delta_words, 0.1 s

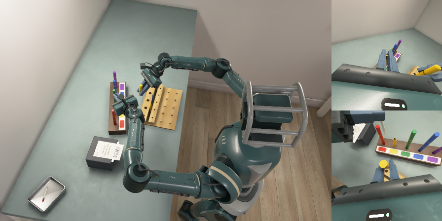R -58 1012 881, -55 77 -34, -52 0 85, 15. L -171 984 822, -53 29 79, 82 -5 57, 6. Base. Camera 1219, 6 80 60, 100 -7 0

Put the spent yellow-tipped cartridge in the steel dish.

R right 0 close 14 L left 28 up 10 near 41 tipaway 3 ccw 7 tipright 5 close 1 B500500500
